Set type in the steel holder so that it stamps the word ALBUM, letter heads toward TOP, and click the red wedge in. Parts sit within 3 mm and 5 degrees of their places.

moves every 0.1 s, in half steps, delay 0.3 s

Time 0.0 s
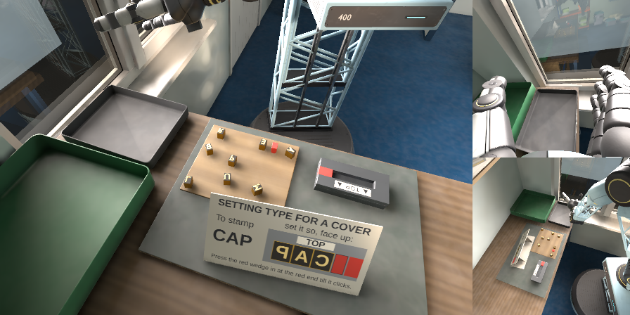C554 R442569394405532502512531594152t500408676i530590678m500590678r470590678e556444414

hold
Ri500503499r500503499
Ri500513494r500513494
Ri500520490r500520490
Ri500528482r500528482
Ri500522485r500522485
Ri500515489r500515489
Ri500508494r500508494
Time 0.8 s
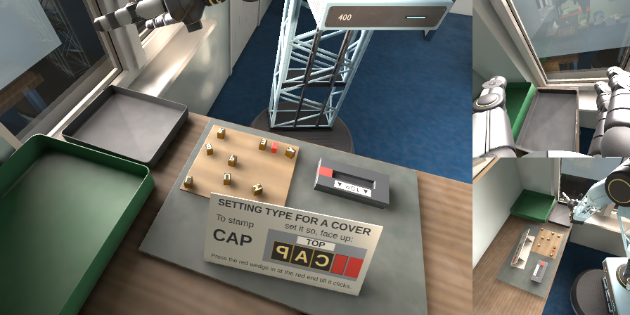C554 R442570394405532502512531594152t500408676i530605672m500590678r470605672e556444414

hold
hold
R503502498502502499500t500504500m500497500
R507506493504506495500t500507500m500493500
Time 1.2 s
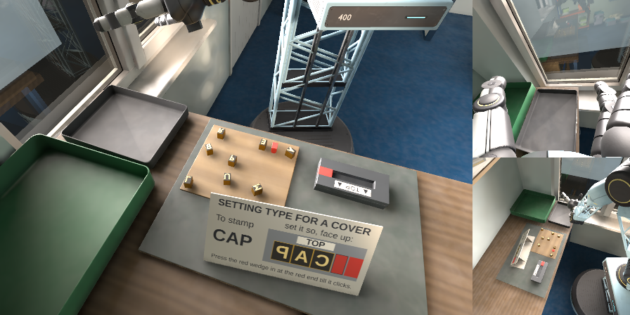C554 R442570394405532502512531594152t500407676i530624657m500590678r470624657e556444414

R512508485507512489500t500510500m500490500
R516508481508516483500t500511500m500489500
R522508475507518477500t500510499m500490499
R526510470504518472500t500508499m500489499e510492513
R528512469499516468500t500506499m500489499e495488526
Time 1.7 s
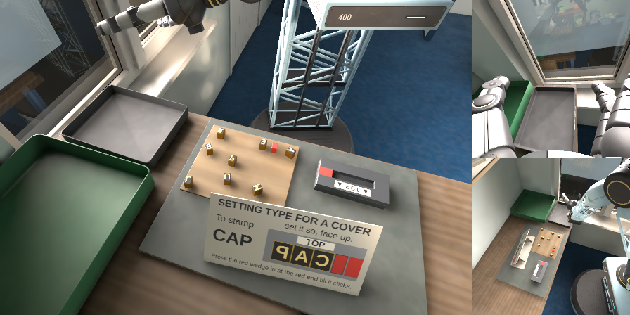C554 R443571393407535507517528594146t500414676i530624658m500583679r470624658e558445413

R524510471496514467500t500506500m500489500e494488528
R526510470492512465500t500507500m500489500
R531512467487508461500t500508500m500489500
R531510467483506461500t500509500m500489500
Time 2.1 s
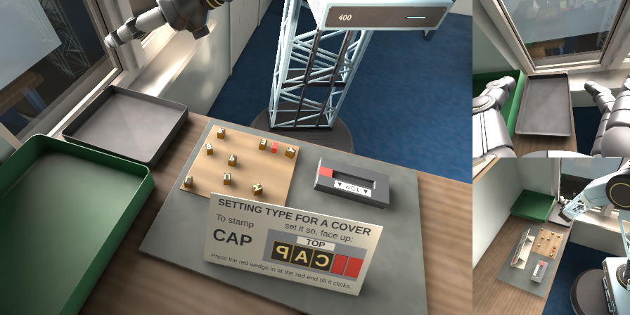C554 R448573388416551519533521592122t500424676i530624658m500569678r470624658e560443415

R527508471481506465500t500509500m500488500
R529510470478504469500t500509500m500488500
R534514467471504469500t500509500m500488500
R538514462466504467500t500509500m500488500
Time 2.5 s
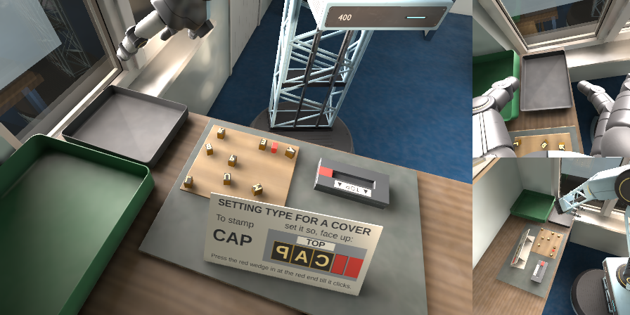C554 R455576381434572519545518588101t500432676i530624658m500557678r470624658e559441421

R538516462465504470500t500509500m500488500
R540516461467504473500t500509500m500488500
R548520456465504477500t500509500m500488500
R557524448463506478500t500510500m500489500
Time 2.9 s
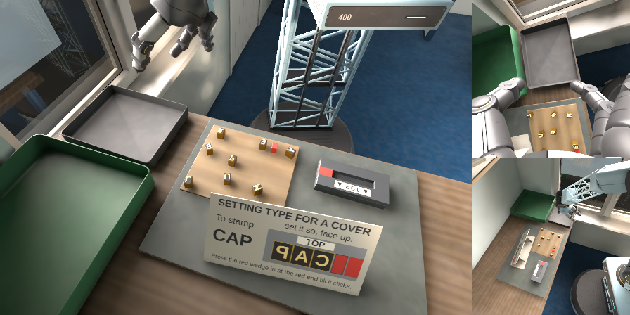C554 R463579373452587506552523582078t500442676i530624658m500543678r470624658e556439428

R569532436464510480500t500512500m500496500
R578540425468514480500t500512500m500496500e471510502
R588546417477518479500t500512500e473516479
R588548417486520478500t500512500
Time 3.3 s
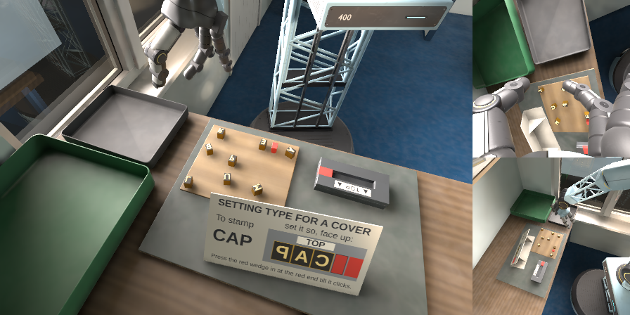C554 R473583363466593485560534573054t500451676i530624658m500529678r470624658e552438434

R587550416498518478500m500499500
R580552420509518476500t500507498i500499500m500489497r500499500
R571552428516520473500t500501500i500501499m500500501r500501499
R563554435522520475500t500503500m500501501
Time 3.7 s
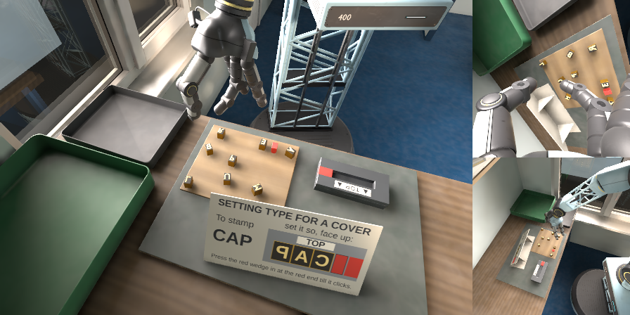C554 R490592346477593473573535558038t500464676i530624658m500525678r470624658e548441429

R552558444526518477500t500506499i500503497m500495499r500503497
R541560453523516481500t500503500i500504497m500503500r500504497
R526558470518514487500i500504496m500502500r500504496
R515546486510510494500i500504496r500504496
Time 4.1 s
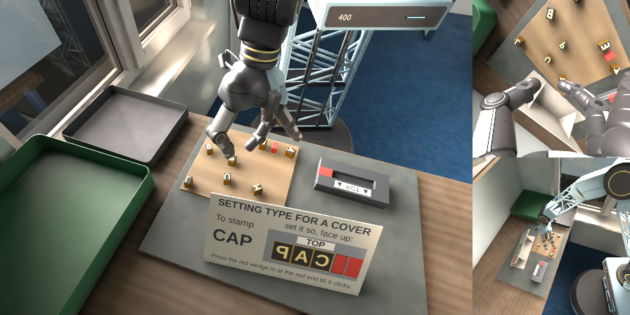C554 R506603331491598485586515549030t500470676i530621660m500522678r470621660e544450413

R507524496i500502498r500502498
R502506499
R498500501500500500500
R498500501
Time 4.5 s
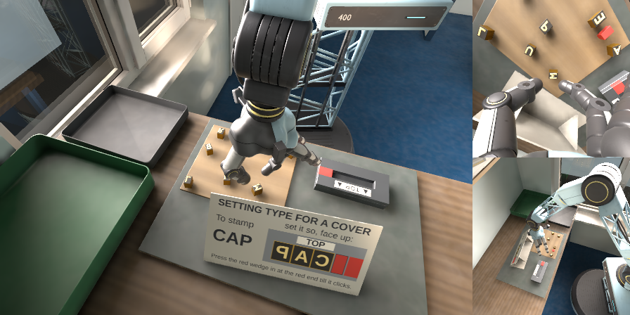C554 R512615324500600500591500541028t500473675i530624657m500524678r470624657e540461399

hold
R503504501
R506520499
R508534497
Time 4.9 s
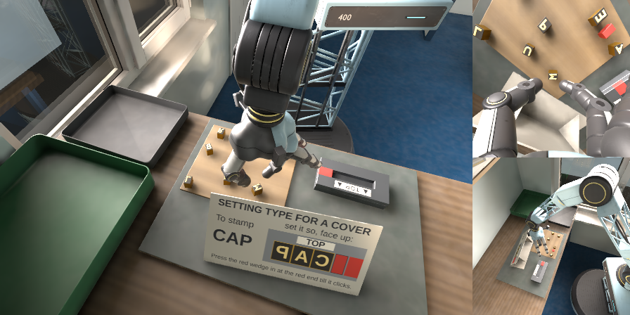C554 R512616324500600500592500540028t500473676i530625656m500524678r470625656e540462398

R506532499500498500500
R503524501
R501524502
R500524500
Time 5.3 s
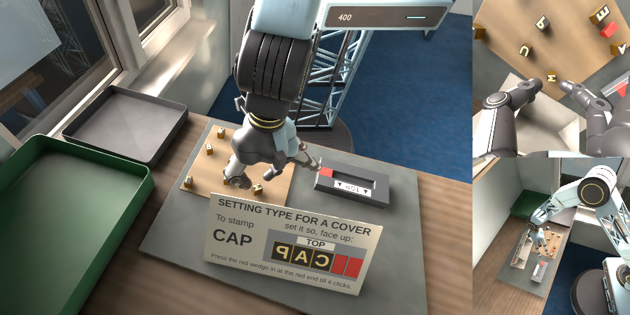C554 R513620324500600500592500540028t500473676i530625656m500524678r470625656e539464396

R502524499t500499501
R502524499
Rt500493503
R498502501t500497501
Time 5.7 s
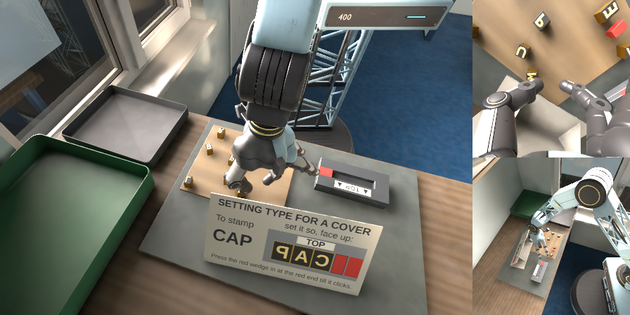C554 R513624324499600500591501541025t500476674i530625656m500524678r470625656e538466394

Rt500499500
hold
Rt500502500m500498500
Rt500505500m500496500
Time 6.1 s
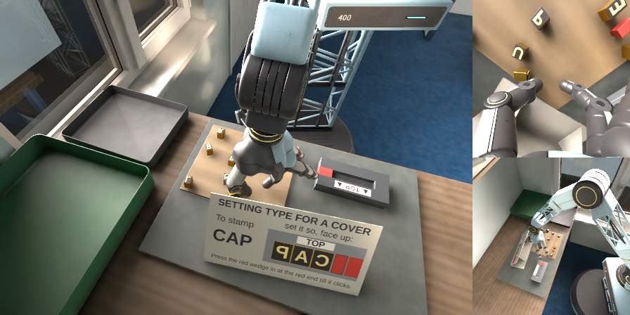C554 R513627324500600500591500541028t500473676i530625656m500524678r470625656e537468392

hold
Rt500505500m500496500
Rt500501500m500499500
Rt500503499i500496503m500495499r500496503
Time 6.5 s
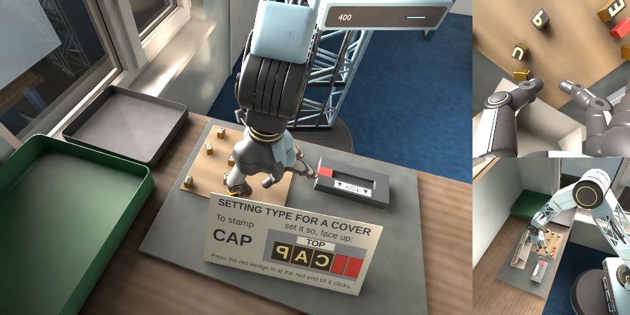C554 R513627324500600500591500541024t500475676i530625656m500522678r470625656e537467393

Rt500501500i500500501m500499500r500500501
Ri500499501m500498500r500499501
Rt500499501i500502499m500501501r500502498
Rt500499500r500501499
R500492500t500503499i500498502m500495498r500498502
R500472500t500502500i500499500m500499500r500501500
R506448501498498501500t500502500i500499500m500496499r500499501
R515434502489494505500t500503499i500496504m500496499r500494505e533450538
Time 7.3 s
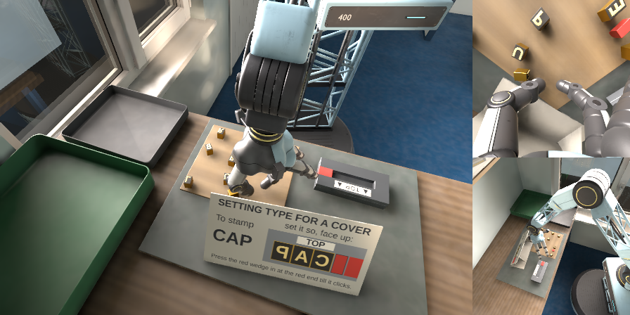C554 R513627324500600500591500541017t500478676i530625657m500519678r470624657e537467393

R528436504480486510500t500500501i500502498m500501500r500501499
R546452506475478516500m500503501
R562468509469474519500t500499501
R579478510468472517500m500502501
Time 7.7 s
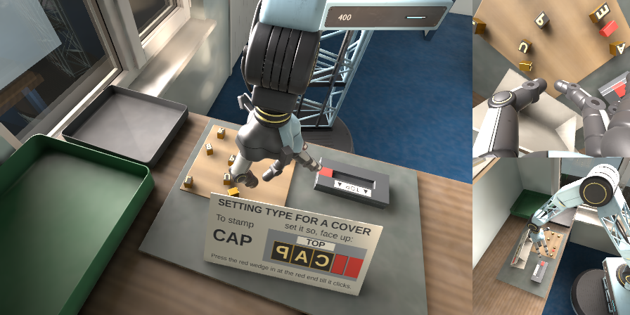C554 R515616324498600495590504544010t500481675i530622659m500514677r470618663e541461398

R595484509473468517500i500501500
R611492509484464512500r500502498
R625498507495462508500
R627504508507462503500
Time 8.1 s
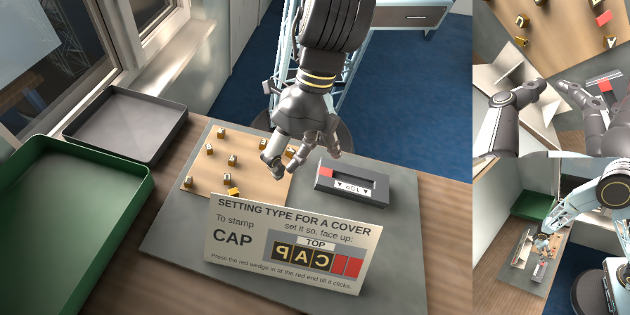C554 R529609325489595472578526557014t500480676i530624657m500518678r470624658e554449407

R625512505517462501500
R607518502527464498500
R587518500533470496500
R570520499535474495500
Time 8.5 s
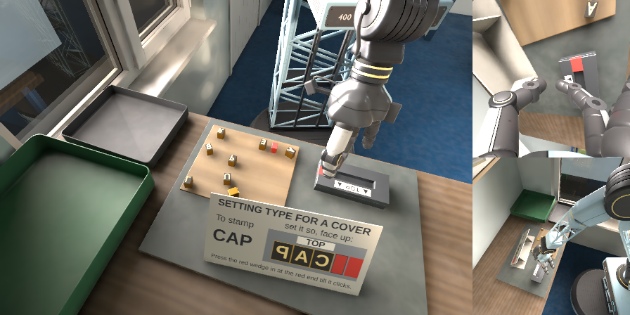C554 R555609327492594468558530576014t500480676i530625657m500518678r470623659e569445408

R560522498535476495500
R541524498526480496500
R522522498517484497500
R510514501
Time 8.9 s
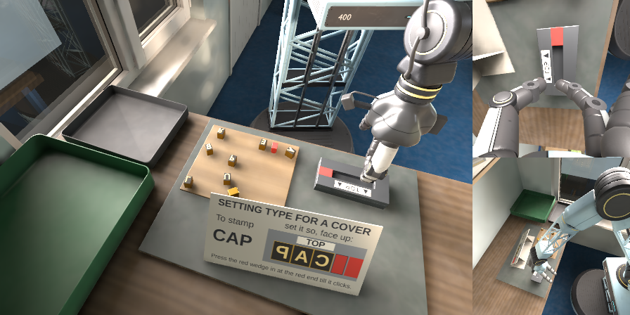C554 R574613327498599489540511591014t500480676i530625657m500518678r470623659e566449402

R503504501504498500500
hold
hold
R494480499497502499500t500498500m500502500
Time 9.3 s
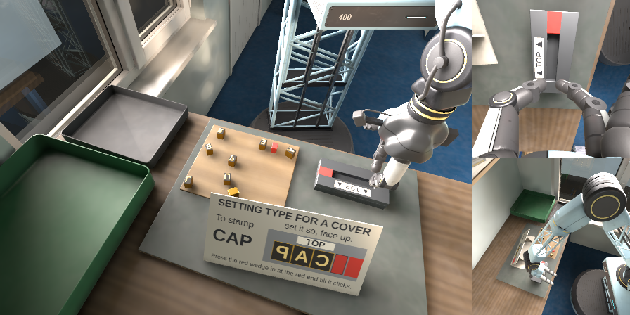C554 R578617327500600500531500595014t500480676i530625657m500518678r470623659e562455395

R488458500491504501500t500494500m500506500
R475438501482512502500t500492500m500508500
R462434503472518501500m500507500
R443434500466522502500
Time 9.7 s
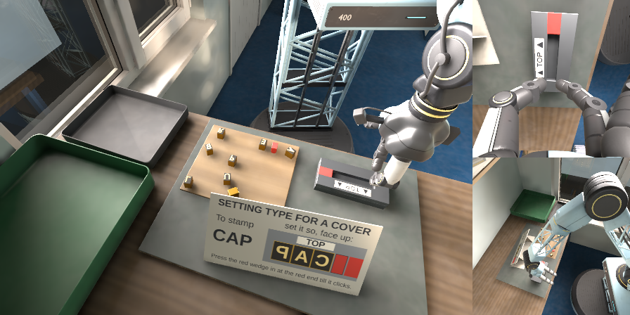C554 R577614327500600499532501595016t500479676i530625657m500518678r470623659e562454396

R429440499464524503500
R412448496469526503500
R394456496476530503500
R380468492484532501500
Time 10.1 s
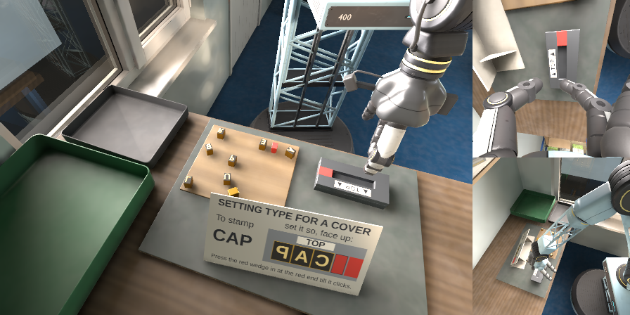C554 R568601327497598478544521587030t500472676i530625657m500526678r470623659e565444411

R377484492493532500500
R369502490496532498500
R368518488498534497500
R373534489507532493500
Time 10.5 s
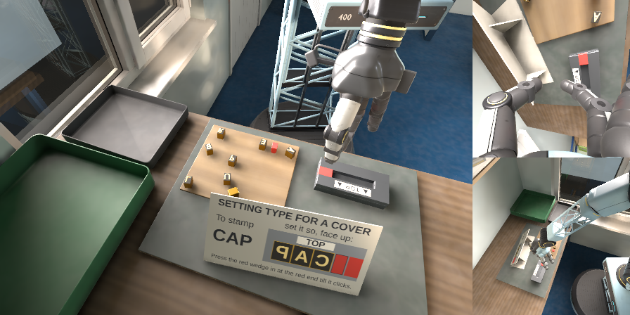C554 R545592325490593465561533572031t500472676i530625657m500526678r470623659e565439422

R387546488517530489500
R405554488524526485500
R424558491529522482500e429566438
R441564492529520482500e436574434
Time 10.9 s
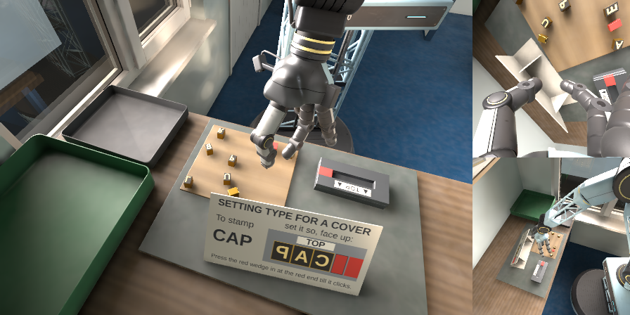C554 R518597323486595471578528556031t500472676i530625657m500526678r470623659e553444418

R453568492527518483500
R468564494519514488500
R482552497511510495500
R496530500504506500500
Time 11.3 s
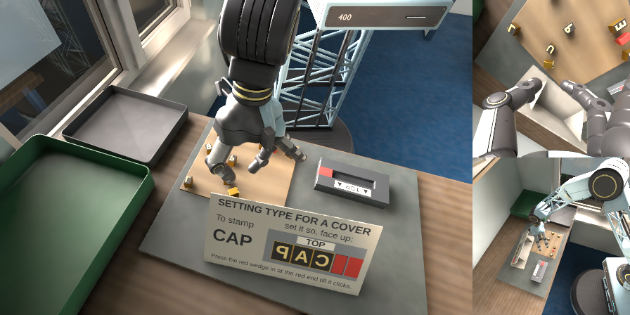C554 R503610322496600492589507546031t500472676i530625657m500526678r470623659e537458406

R500510500
hold
hold
hold
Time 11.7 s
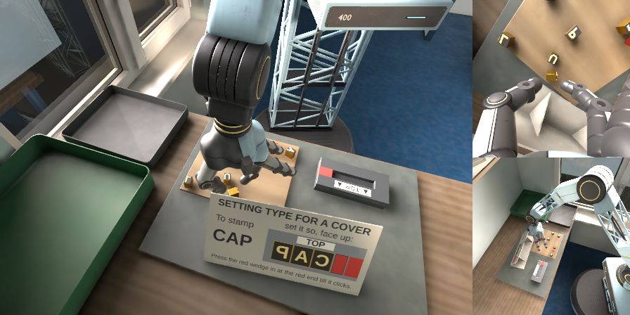C554 R500619321500600500591500540031t500472676i530625657m500526678r470623659e530468397

hold
R500516500500506500500
R502534499500510500500
R502540499500508500500
R502530499
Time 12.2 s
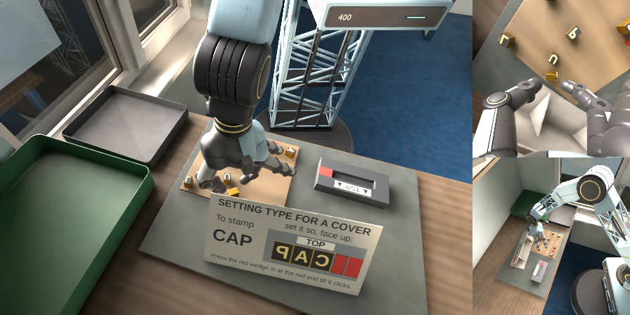C554 R500619321500600500591500540031t500472676i530625657m500526678r470623659e530468397

R500518500
R498512501t500503500m500498500r500502498
Rt500506500m500495500
Rm500495500
